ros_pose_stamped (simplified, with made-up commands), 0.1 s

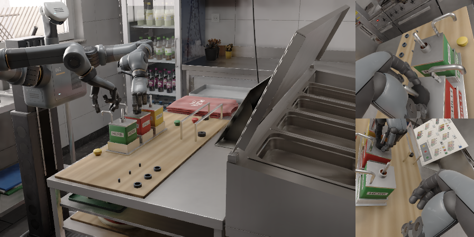R 528 -279 234, -2 -2 -100, 58 81 -3, 36, tips 17 21 124, 26 73 125, 6 73 125, -13 40 66. L 509 -22 156, -1 1 -100, -52 85 1, 18, tips 16 -22 123, 26 -69 125, 6 -44 67, -13 -40 59. Base. Camera 1389 -1451 649, -41 86 -31, 90 43 -2
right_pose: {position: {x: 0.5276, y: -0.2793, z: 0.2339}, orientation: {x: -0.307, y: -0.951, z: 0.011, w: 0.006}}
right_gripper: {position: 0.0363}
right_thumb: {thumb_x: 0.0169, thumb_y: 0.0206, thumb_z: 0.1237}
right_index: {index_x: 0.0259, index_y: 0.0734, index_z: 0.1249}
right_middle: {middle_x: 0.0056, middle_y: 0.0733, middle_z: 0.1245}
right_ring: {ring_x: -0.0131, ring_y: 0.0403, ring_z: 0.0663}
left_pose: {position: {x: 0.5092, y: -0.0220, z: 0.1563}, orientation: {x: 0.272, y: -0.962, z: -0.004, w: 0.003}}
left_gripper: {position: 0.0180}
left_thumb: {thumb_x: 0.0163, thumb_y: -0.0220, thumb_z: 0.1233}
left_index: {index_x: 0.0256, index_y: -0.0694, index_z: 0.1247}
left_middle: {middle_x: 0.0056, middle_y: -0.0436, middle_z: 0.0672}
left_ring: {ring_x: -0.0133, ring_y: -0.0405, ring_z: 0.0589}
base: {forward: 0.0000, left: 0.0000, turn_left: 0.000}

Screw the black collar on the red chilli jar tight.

right_pose: {position: {x: 0.5282, y: -0.2795, z: 0.2333}, orientation: {x: -0.307, y: -0.951, z: 0.012, w: 0.007}}
right_gripper: {position: 0.0365}
right_thumb: {thumb_x: 0.0170, thumb_y: 0.0212, thumb_z: 0.1236}
right_index: {index_x: 0.0262, index_y: 0.0732, index_z: 0.1249}
right_ring: {ring_x: -0.0134, ring_y: 0.0399, ring_z: 0.0661}
left_pose: {position: {x: 0.5103, y: -0.0232, z: 0.1562}, orientation: {x: 0.075, y: -0.997, z: 0.000, w: 0.004}}
left_gripper: {position: 0.0031}
left_thumb: {thumb_x: 0.0175, thumb_y: -0.0330, thumb_z: 0.1212}
left_index: {index_x: 0.0248, index_y: -0.0586, index_z: 0.1217}
left_middle: {middle_x: 0.0056, middle_y: -0.0436, middle_z: 0.0642}
left_ring: {ring_x: -0.0132, ring_y: -0.0411, ring_z: 0.0576}
